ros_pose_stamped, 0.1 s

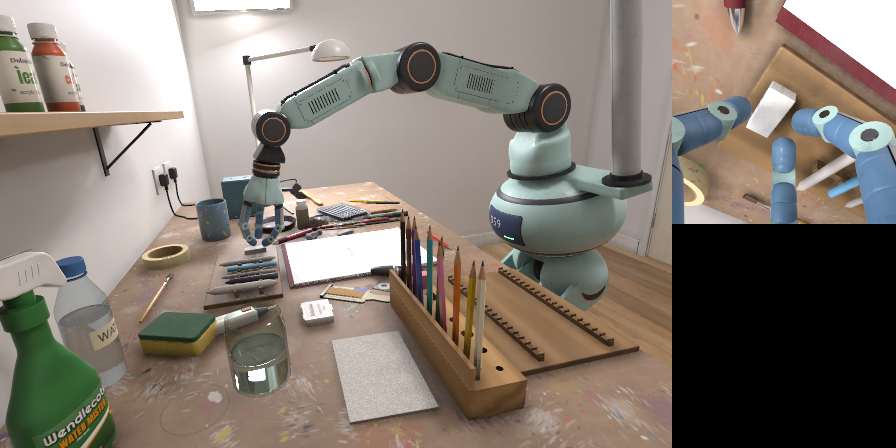R 706 67 45, 22 -4 -97, -5 100 -5, 27, tips 0 -34 147, 13 8 146, -13 8 147. Base. Camera 669 903 328, -16 -94 -30, -98 19 -7
pose: {position: {x: 0.7056, y: 0.0669, z: 0.0453}, orientation: {x: -0.028, y: 0.993, z: -0.024, w: 0.110}}
gripper: {position: 0.0266}
thumb: {thumb_x: 0.0000, thumb_y: -0.0339, thumb_z: 0.1468}
index: {index_x: 0.0128, index_y: 0.0078, index_z: 0.1463}
middle: {middle_x: -0.0130, middle_y: 0.0075, middle_z: 0.1465}
base: {forward: 0.0000, left: 0.0000, turn_left: 0.000}

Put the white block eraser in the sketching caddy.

pose: {position: {x: 0.7056, y: 0.0669, z: 0.0303}, orientation: {x: -0.030, y: 0.993, z: -0.023, w: 0.111}}
thumb: {thumb_x: 0.0000, thumb_y: -0.0340, thumb_z: 0.1468}
index: {index_x: 0.0129, index_y: 0.0080, index_z: 0.1463}
middle: {middle_x: -0.0131, middle_y: 0.0076, middle_z: 0.1465}
base: {forward: 0.0001, left: 0.0000, turn_left: 0.000}
